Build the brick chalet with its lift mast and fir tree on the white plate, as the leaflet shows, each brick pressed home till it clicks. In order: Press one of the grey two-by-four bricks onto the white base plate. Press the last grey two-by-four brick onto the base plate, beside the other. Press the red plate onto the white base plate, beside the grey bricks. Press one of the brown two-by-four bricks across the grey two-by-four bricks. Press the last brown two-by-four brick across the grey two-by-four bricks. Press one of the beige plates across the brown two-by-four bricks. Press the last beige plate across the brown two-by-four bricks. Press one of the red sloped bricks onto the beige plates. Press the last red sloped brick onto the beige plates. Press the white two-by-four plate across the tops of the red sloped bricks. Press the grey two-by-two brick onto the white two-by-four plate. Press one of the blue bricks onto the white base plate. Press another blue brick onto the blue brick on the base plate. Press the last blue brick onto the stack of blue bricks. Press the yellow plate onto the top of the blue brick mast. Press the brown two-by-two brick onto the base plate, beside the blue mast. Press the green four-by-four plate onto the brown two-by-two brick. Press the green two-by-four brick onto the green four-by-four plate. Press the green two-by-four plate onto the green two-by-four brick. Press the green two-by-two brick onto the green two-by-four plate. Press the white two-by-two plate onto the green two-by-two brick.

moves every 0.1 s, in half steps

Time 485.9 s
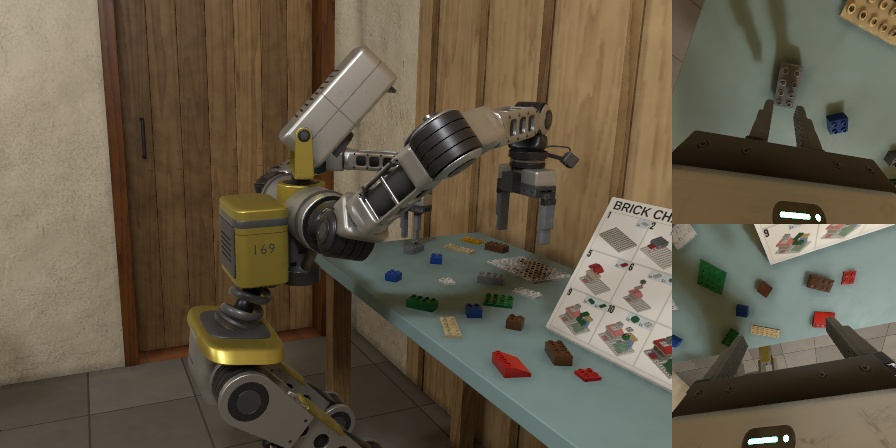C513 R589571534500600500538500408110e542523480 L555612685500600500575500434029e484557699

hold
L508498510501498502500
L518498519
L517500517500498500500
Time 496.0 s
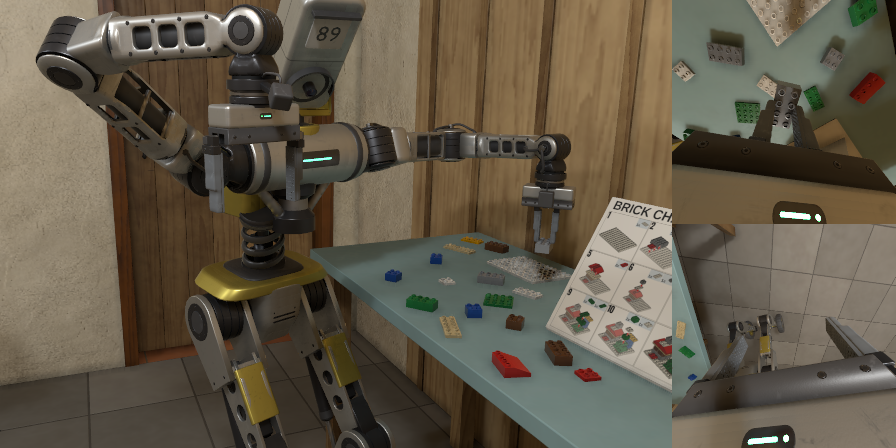C513 R475540450500600500426500433110e408492477 L624592601500600499592500460025e574541654

L533536584502444499500e474518522
L533536584500444500500e480516516
L533536584500444500500
L533534584502444499500
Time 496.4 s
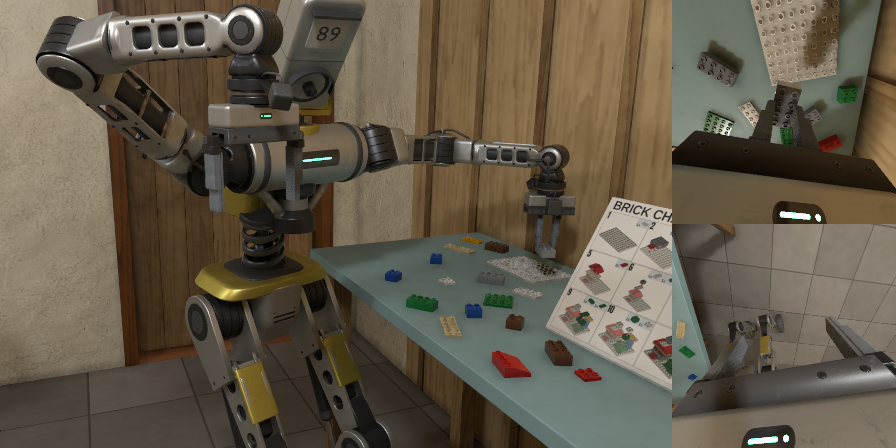C513 R475540450500600500426500433110e408492477 L631600620500600499600500503025e570544658

L530536581502448499500
L524536566500456500500
L520536548500468500500
L511530524501484497500
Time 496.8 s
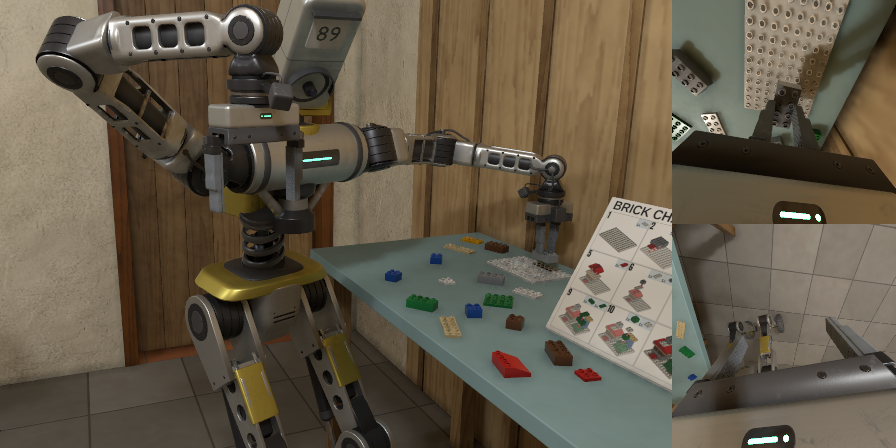C513 R475540450500600500426500433110e408492477 L637609635499600500593501536025e569544658

L503522508
L500516500500500500500
L499510498
L499504498
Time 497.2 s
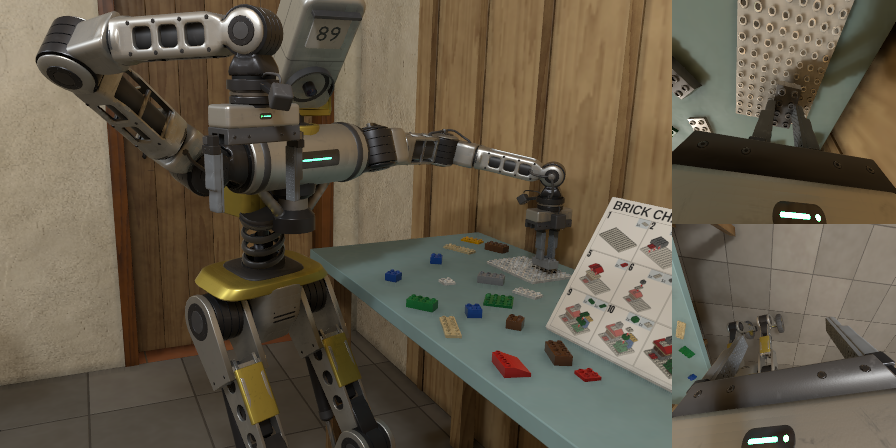C513 R475540450500600500426500433110e408492477 L637612636500600500593500538025e570544658

hold
hold
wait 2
L504508499
L506516500
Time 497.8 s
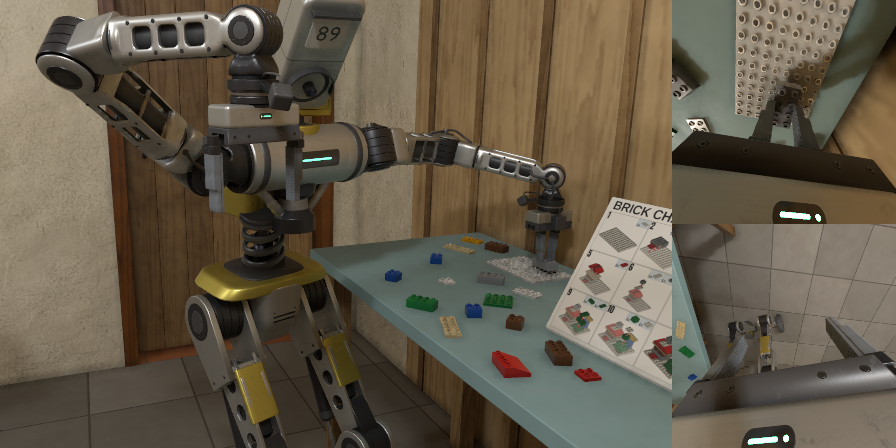C513 R475540450500600500426500433110e408492477 L638614636500600500593500538025e570544657

L504514500
L500510500
L500506500
L500508500
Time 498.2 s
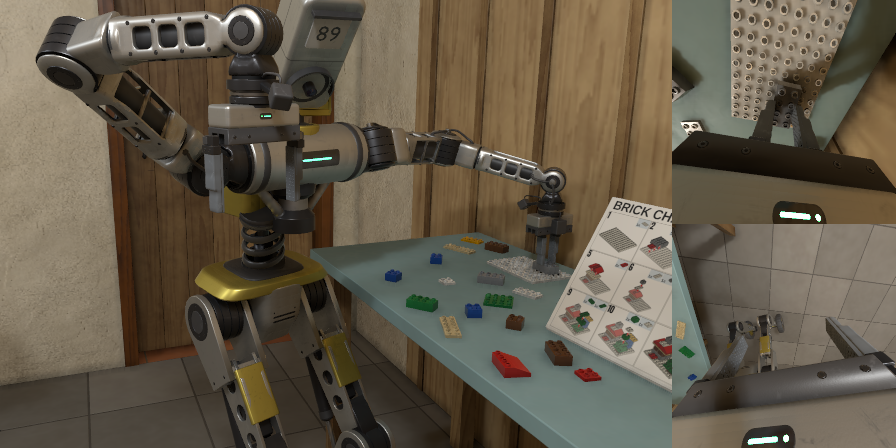C513 R475540450500600500426500433110e408492477 L638616636500600500593500538025e571543657

L500518500
L500526500
L501532502500498500500
L501528502
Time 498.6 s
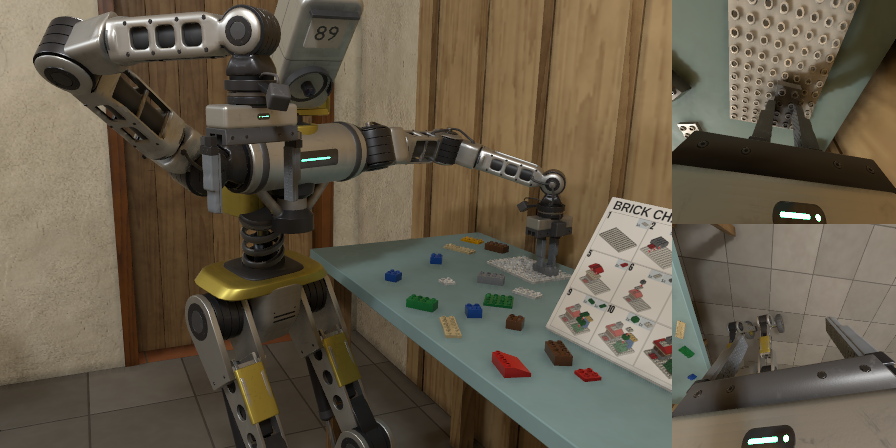C513 R474540450501600500426500433110e408492477 L638617636500600500593500538025e572543656

L499530503
hold
hold
L499514503e497506503
L499502503501500502510e491508505
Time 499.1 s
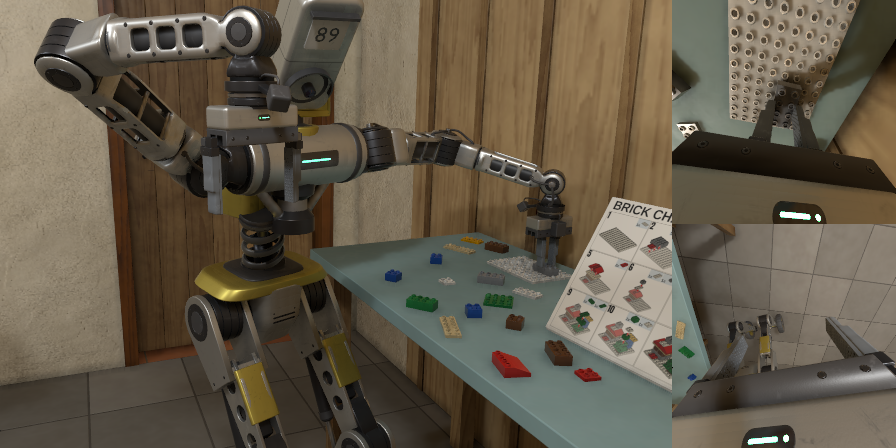C513 R474541450500600500426500433110e408492477 L638617636500600500592500538025e572543656

L500498500501500502507
hold
L500498500
L498496501
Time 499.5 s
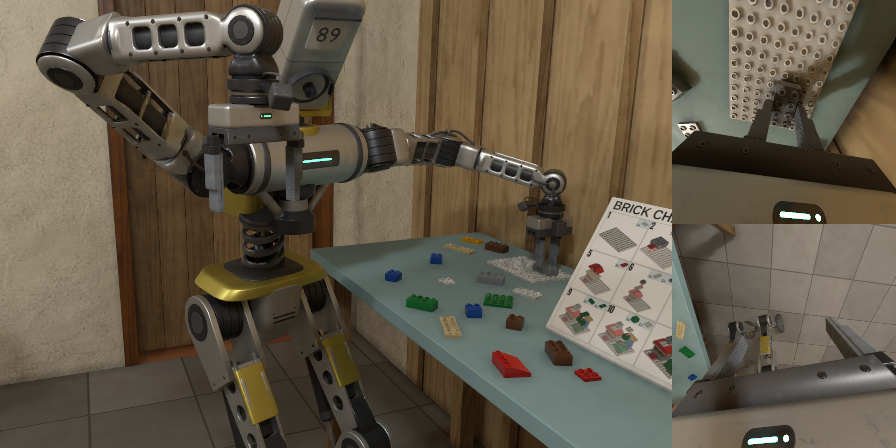C513 R475540450500600500426500433110e408492477 L638617636500600500592500538032e571544656

L496484500500502500500
L487470494500506500500
L460474483500524500500
L429488471500542500530e447518537
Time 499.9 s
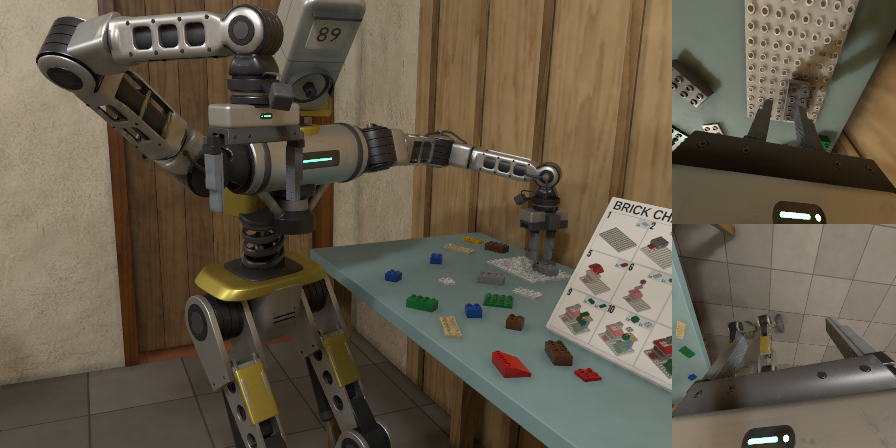C513 R475540450500600500426500433110e408492477 L631612633500600500597500526032e567545660

L413496466500550500500e441520537
L410500463498554501500e443514532
L410504463498554501500e450510525
L412504464501552502500e456506520
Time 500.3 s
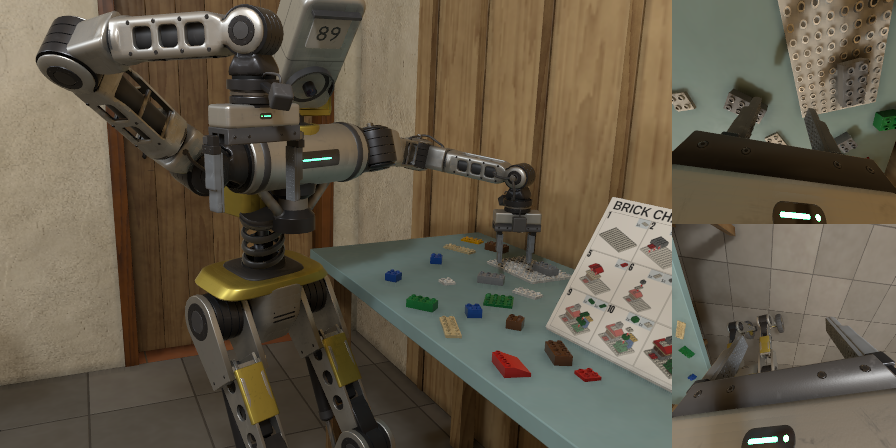C513 R475540450500600500426500433110e408492477 L612612625501600500599499485062e555548667

L424504468501544502500e465504515
L437504474498536501500
L458502484498524501500
L475502490501514502500
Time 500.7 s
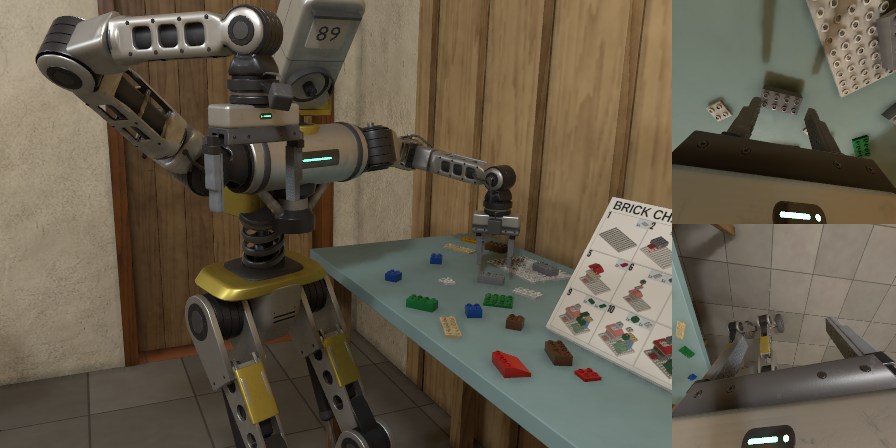C513 R475540450500600500426500433110e408492477 L600612620501600500593499462062e548549670

L489502493501508502500
hold
L500500500
hold
hold
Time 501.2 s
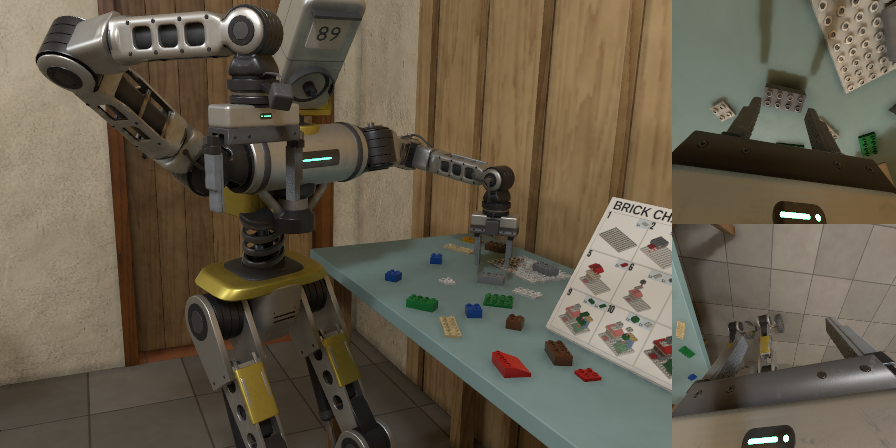C513 R475540450500600500426500433110e408492477 L599613620500600500592500460062e548548670

L500510500500498500500
L501520502
L501524502500498500500
L500524500
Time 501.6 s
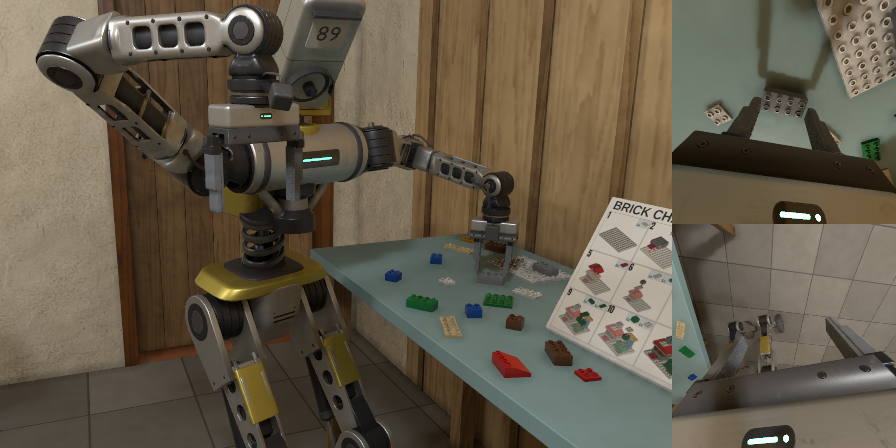C513 R475540450500600500426500433110e408492477 L599617620500600500592500461062e548548670

L500520500
L500512500500500500460
L500506500498498501460
L498504501498498501490
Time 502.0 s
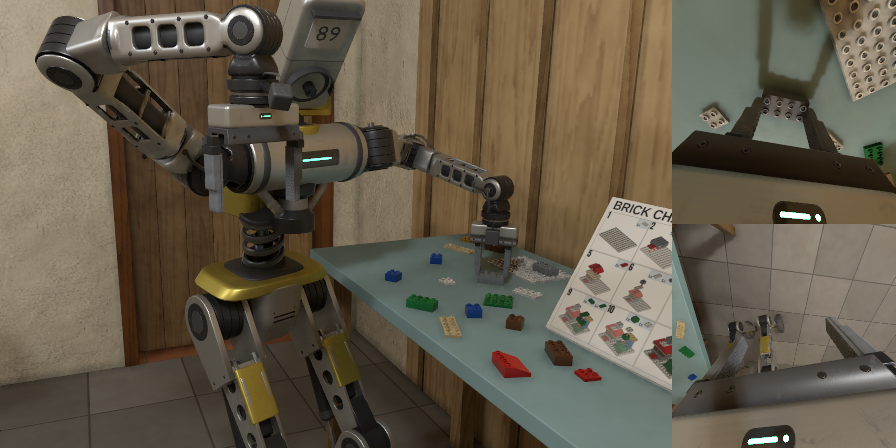C513 R475540450500600500426500433110e408492477 L599619620500600500592500462057e549548669

L498504501500500500490e494506502
L500500500500500500490e494508502
L501488502500502500500
L508472504500506500500
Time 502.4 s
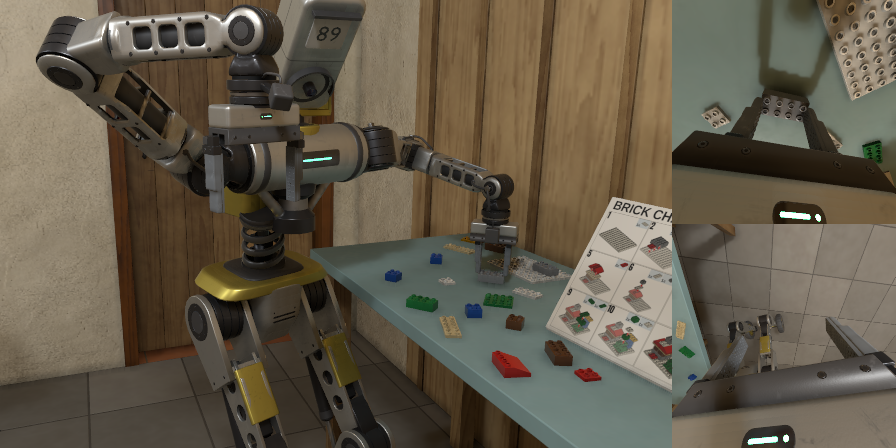C513 R475540450500600500426500433110e408492477 L599617620500600500592500461057e548549670

L535464513500524500500
L563466526500544500500e526494490
L578470531500554500500e537496484
L580472532500556500500e539490484
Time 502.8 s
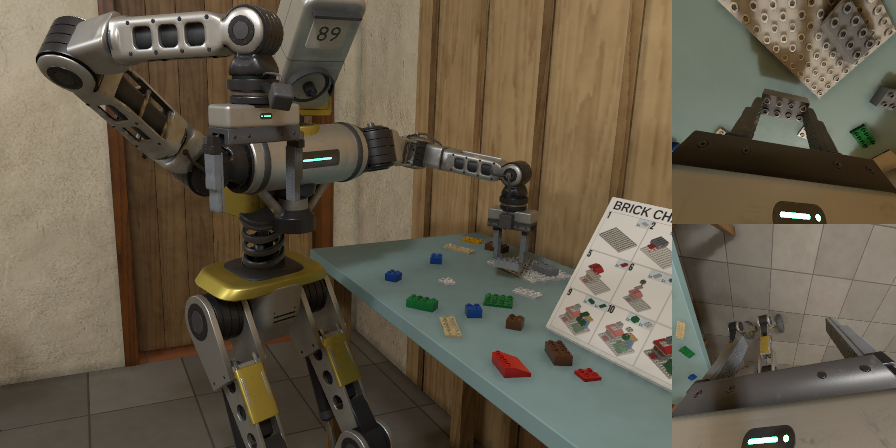C513 R475540450500600500426500433110e408492477 L613610626500600499574500433057e553547668

L579472530500556500500e542490480
L576476532501556497500
L565488527501548497500
L548502521502536499500
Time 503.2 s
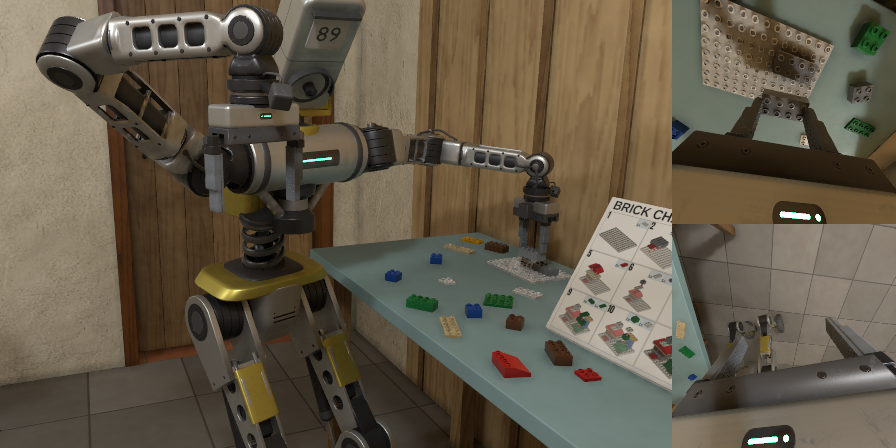C513 R475540450500600500426500433110e408492477 L628606632500600500544500410057e562545663

L527512509500520500500
L508516504
L500514500
L500510500
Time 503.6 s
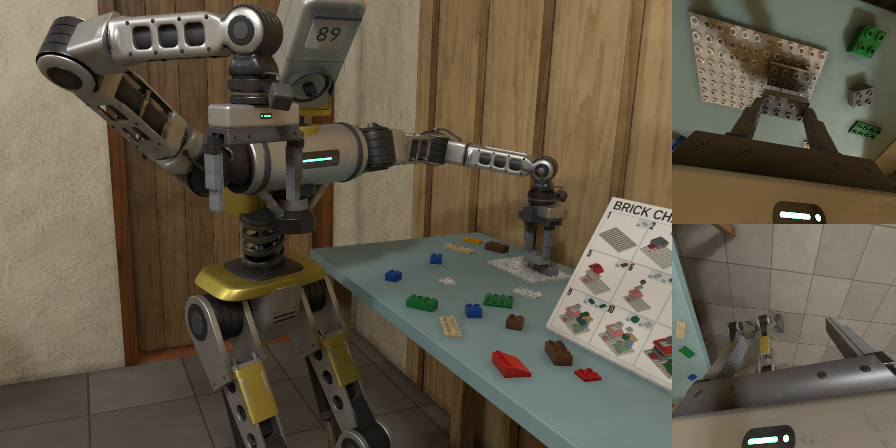C513 R475540450500600500426500433110e408492477 L630609633500600499538500408057e565544661

L500506500
hold
hold
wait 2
L497508499
